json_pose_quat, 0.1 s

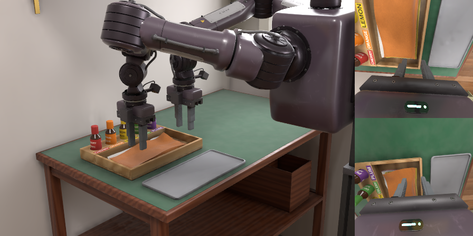R 481 29 92, 0 -1 -100, -100 1 0, 38. L 484 235 92, 0 0 -100, -100 2 0, 38. Base. Camera -445 1079 598, 64 -70 -33, -74 -67 -3
{"right": {"position": [0.481, 0.029, 0.092], "rotation": [0.003, 0.702, -0.712, 0.002], "gripper": 0.038}, "left": {"position": [0.484, 0.235, 0.092], "rotation": [0.001, -0.699, 0.715, 0.002], "gripper": 0.038}, "base": [0.000, 0.000, 0.000]}

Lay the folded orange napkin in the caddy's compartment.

{"right": {"position": [0.479, 0.010, 0.093], "rotation": [0.001, 0.702, -0.713, -0.002], "gripper": 0.042}, "left": {"position": [0.473, 0.236, 0.097], "gripper": 0.042}, "base": [0.000, 0.000, 0.001]}
